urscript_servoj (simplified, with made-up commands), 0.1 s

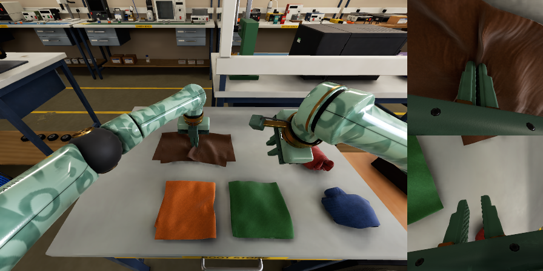R joints 81 46 -59 133 109 -133 32, 484 -188 953, 47 0 -88, 88 0 47, 18. L joints 88 0 -74 46 103 -110 77, 631 36 815, 1 1 -100, -4 -100 -1, 2. Torso joints 229. Base. Head 0 43. Camera 197 0 1268, 73 0 -68, 0 -100 0
right: servoj([1.4164, 0.8113, -1.0303, 2.3277, 1.8981, -2.3163, 0.5638])
right: rq_move(213)
left: servoj([1.5309, 0.0049, -1.2974, 0.8103, 1.8043, -1.9198, 1.3493])
left: rq_move(250)
set_torso([0.229])
set_base([0.000, 0.000, 0.0000])
set_head([-0.0004, 0.7519])

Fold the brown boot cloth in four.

left: servoj([1.5293, 0.0011, -1.2970, 0.8016, 1.7999, -1.9149, 1.3423])
left: rq_move(255)
set_base([0.000, 0.000, -0.0001])
